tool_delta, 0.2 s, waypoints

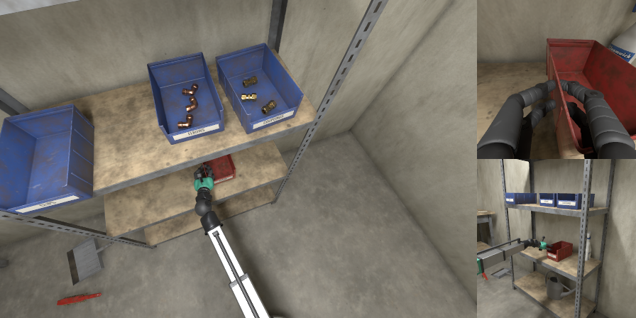R -182 1007 449, -10 40 91, 98 -13 16, 0, tips 19 -7 145, 18 7 146, -18 6 146, -18 -7 146. Camera 1097, -1 89 45, 100 1 0

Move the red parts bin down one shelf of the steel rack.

R500499500499500500501t500498500i500502500m500503500r500498500
